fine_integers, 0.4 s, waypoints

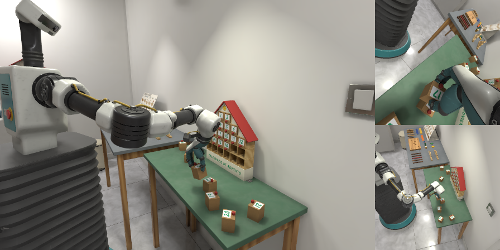R 393 -491 118, 9 -18 -98, 22 96 -16, 36, tips 15 21 124, 23 72 126, 6 72 125, -10 40 59, -21 39 54. Base. Camera -273 -952 506, 77 59 -24, 61 -79 -2
39336,-49105,11824,3274,30026,-2643,3646,1499,2089,12416,2323,7248,12557,609,7222,12520,-965,3995,5946,-2102,3935,5408,0,0,0

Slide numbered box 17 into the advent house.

43733,-50439,14028,-986,27107,-6734,2138,1599,3789,12016,2243,6435,12417,590,6398,12297,-973,4007,5803,-2102,4035,5208,-7,-25,-1
